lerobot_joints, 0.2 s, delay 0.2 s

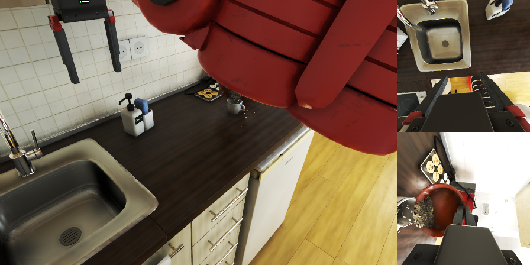R joints 38 28 -28 -12 -106 -22 50, 779 -359 1082, 68 -70 -23, 18 -14 97, 6. L joints 51 36 -26 5 17 -40 7, 662 264 1280, 0 0 -100, 0 -100 0, 80. Torso joints 873. Camera 179 453 1459, 58 -58 -57, -71 -71 1
{"right_j1.pos": 38.3, "right_j2.pos": 28.3, "right_j3.pos": -27.9, "right_j4.pos": -12.3, "right_j5.pos": -105.9, "right_j6.pos": -22.2, "right_j7.pos": 49.8, "right_grip.pos": 7, "left_j1.pos": 50.8, "left_j2.pos": 36.3, "left_j3.pos": -25.5, "left_j4.pos": 4.8, "left_j5.pos": 16.9, "left_j6.pos": -40.0, "left_j7.pos": 7.4, "left_grip.pos": 100, "t1.pos": 872.6}

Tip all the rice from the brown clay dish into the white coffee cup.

{"right_j1.pos": 33.8, "right_j2.pos": 28.2, "right_j3.pos": -25.8, "right_j4.pos": -12.5, "right_j5.pos": -106.2, "right_j6.pos": -22.6, "right_j7.pos": 44.3, "right_grip.pos": 0, "left_j1.pos": 50.9, "left_j2.pos": 36.3, "left_j3.pos": -25.6, "left_j4.pos": 4.8, "left_j5.pos": 16.9, "left_j6.pos": -40.0, "left_j7.pos": 7.4, "left_grip.pos": 100, "t1.pos": 872.7}
